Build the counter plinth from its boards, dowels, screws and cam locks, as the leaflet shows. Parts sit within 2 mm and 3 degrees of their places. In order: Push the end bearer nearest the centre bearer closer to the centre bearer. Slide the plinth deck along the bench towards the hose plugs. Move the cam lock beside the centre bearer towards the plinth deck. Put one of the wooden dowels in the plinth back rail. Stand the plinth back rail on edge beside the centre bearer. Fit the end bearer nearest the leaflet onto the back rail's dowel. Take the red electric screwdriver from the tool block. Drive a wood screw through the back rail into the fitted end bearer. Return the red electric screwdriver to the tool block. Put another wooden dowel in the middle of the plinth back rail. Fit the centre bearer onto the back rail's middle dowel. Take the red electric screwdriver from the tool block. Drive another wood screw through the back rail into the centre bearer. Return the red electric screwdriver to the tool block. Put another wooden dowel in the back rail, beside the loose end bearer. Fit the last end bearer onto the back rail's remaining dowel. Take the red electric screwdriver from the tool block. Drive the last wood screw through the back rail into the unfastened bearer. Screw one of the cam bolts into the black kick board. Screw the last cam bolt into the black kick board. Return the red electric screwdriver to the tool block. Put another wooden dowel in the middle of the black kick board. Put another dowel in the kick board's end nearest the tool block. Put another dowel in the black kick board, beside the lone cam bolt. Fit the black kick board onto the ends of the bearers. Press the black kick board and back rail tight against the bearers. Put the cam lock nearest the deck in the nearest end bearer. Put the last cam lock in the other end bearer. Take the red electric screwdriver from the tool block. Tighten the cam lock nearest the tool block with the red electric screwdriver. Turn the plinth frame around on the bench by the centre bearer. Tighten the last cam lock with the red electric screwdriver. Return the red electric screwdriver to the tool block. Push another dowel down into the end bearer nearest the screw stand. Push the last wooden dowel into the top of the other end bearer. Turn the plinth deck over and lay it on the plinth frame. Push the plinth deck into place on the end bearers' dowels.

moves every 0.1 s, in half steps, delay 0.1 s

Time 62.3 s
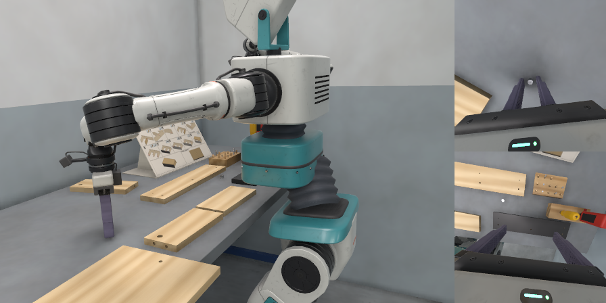C512 R525545633499600500545500589128e595505640 L419605481501600500469501595032e449521414

R503508497501494499500e509486494
R501506496503494497500e526428477
R516506501501502499500e545408458
R524510507499506501500e547434456
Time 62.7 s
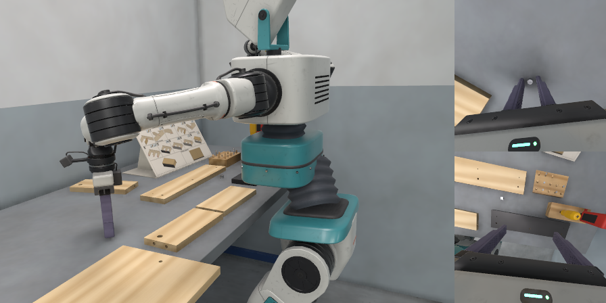C512 R527547633501600501542498591128e601497635 L419605481501600499469501595032e449521414

R521512507497504503500e533470470
R514512503e520488483
R510508501e511492489
R506502500
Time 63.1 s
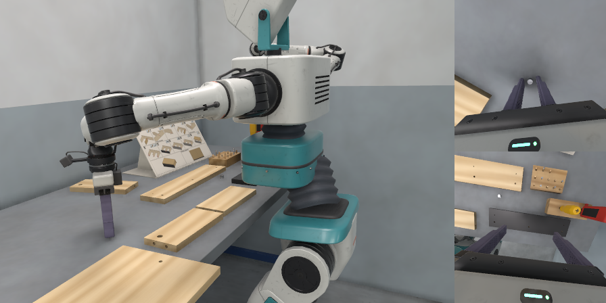C512 R531549634499600500545500590128e606493631 L419605481501600500469501595032e449521415

hold
hold
hold
R474526511500500500460 L500480500
R449550522500500500460 L500460500
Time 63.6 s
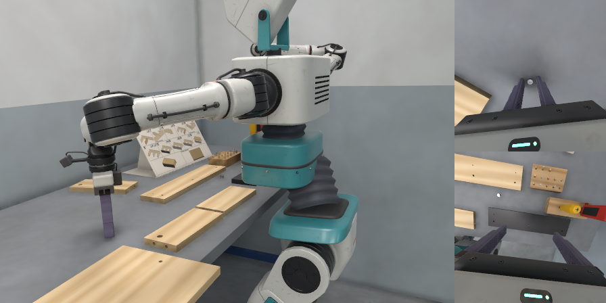C512 R532549634500600500545500590128e606492630 L419605481501600500469501595032e449521414

R445554527500500500460e446544542 L500458500
R453546521e459500521 L500464500
R456542518501500501460 L501466499
R446548522501500501460 L500478500
